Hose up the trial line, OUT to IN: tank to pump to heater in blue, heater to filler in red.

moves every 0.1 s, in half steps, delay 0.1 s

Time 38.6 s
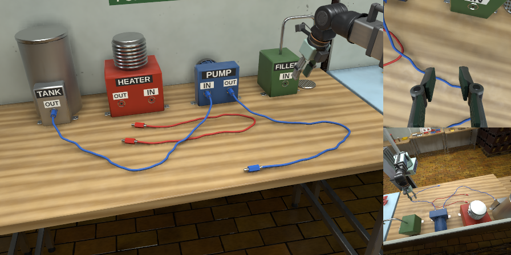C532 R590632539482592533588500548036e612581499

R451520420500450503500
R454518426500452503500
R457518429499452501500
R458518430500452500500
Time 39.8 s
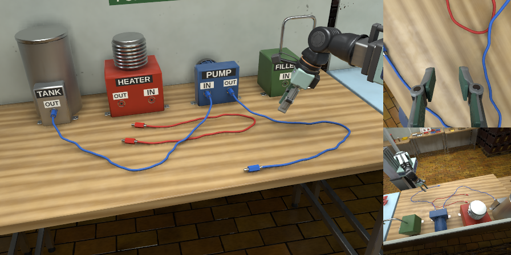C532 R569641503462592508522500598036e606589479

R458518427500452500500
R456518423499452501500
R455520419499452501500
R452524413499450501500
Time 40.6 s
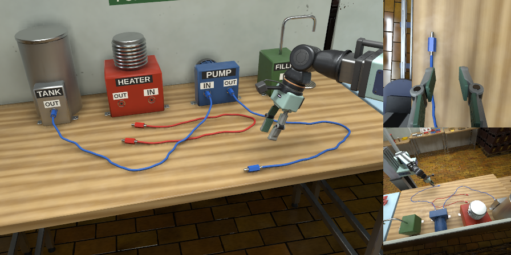C532 R554649476463592487467500594036e594595467

R472548448499478501500
R484538470
R491520486
hold
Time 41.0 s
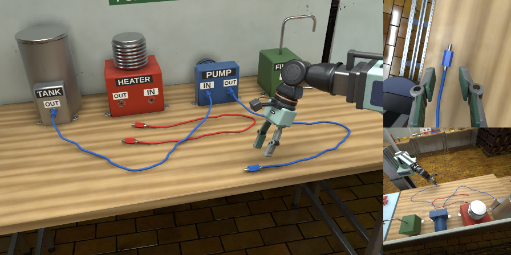C532 R549656467465592482455500589036e589601462

hold
R500500500
hold
R497512497501504499500
R488532495503510497500
R481548491501512496500
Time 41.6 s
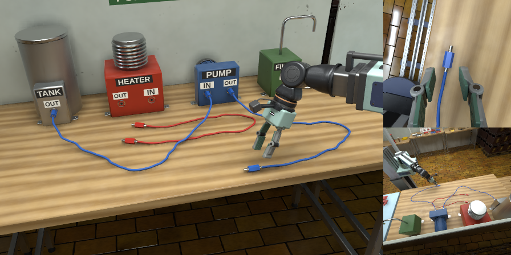C532 R549656467465592482455500589036e588602461

R478554491501510496500
R481550491500506497500
R487542494
R490532496500502500500
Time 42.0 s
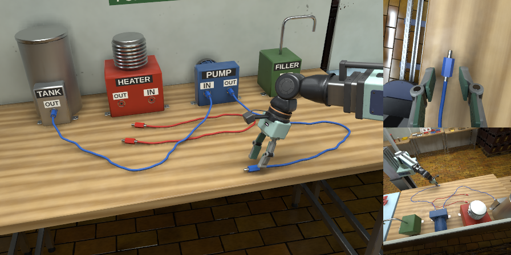C532 R546665465466593485460500592036e585608459

R496520499
R497512500
R500504500
hold
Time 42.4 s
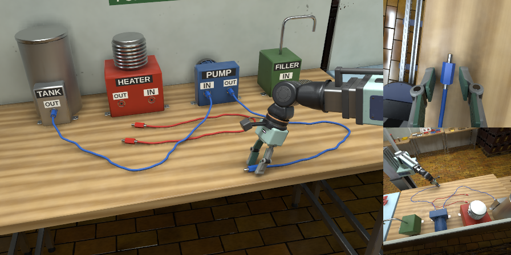C532 R544669465466593485461500592036e584611459

R500500500500500500464
hold
hold
hold
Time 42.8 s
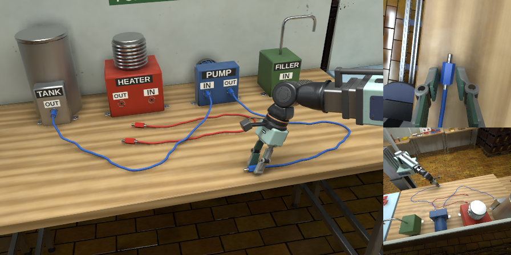C532 R544669465466593485461500592019e584611459

hold
hold
R497468500
R493436505500502500500
R477408517500512500500
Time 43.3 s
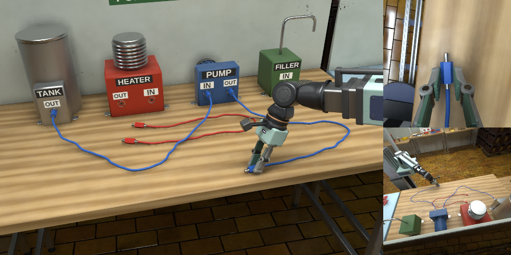C532 R544668465466593485461500592018e584611459

R459404533500526500500
R435420551500538500500
R420442565500544500500
R413466570501548501500
